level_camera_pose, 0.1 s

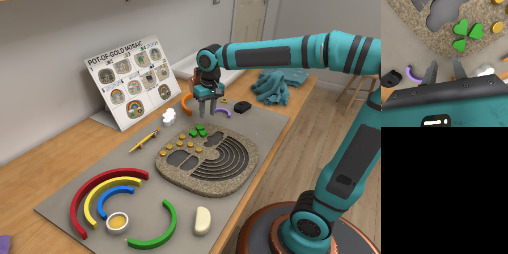R 79 566 922, -1 100 -1, -87 -1 -49, 36. Camera 645, 1 57 82, 100 -2 0
R520642480499600499413499451036

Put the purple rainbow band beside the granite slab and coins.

R529641495500600499431500427022
